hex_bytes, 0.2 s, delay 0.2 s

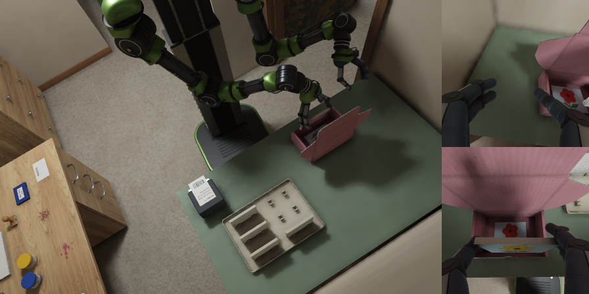R 166 1157 671, 25 86 -44, -83 -5 -56, 110, tips 0 -64 147, 12 57 149, -12 69 147. L 339 1161 824, 43 64 -64, -83 0 -56, 60, tips 0 39 145, 12 -38 146, -12 -38 146. Base. Camera 2189, -17 88 44, 98 19 0

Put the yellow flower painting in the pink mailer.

8008047FF8008008003E9800800800800800800800800800800800800800800800868800800800800800800800800800800800800
